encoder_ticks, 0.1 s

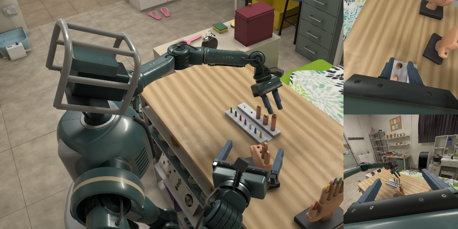R joints 50 85 -23 125 -40 34 -40, 411 -196 1241, 50 86 -7, 86 -49 13, 110. L joints 84 46 -91 56 -57 64 -64, 630 297 913, 27 -55 -79, -90 -44 0, 36. Torso joints 361. Base. Camera 242 -760 1878, -1 75 -66, 99 -7 -10
2619,3016,1787,3466,1594,2433,1590,110,3002,2575,1017,2682,1398,2772,1316,36,361,0,0,2048

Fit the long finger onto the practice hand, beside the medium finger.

2619,3017,1787,3466,1595,2433,1589,110,2970,2566,1021,2667,1401,2752,1293,28,361,0,0,2048
